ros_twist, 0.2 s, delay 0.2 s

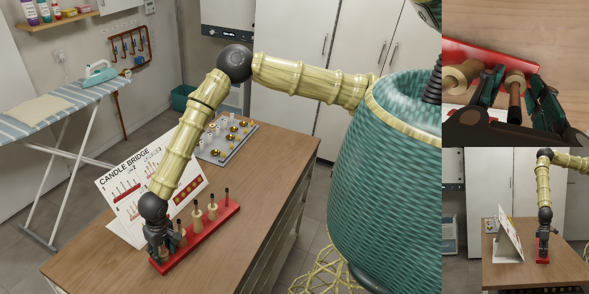R 621 309 63, 0 -1 -100, 22 98 0, 48. Base. Camera 142 716 947, 42 -69 -60, -86 -51 -1

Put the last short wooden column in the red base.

twist: {linear: {x: 0.000, y: 0.001, z: 0.047}, angular: {x: 0.00, y: 0.00, z: 0.00}}
gripper: {position: 0.048}
cmd_vel: {linear: {x: 0.000, y: 0.000}, angular: {z: 0.00}}
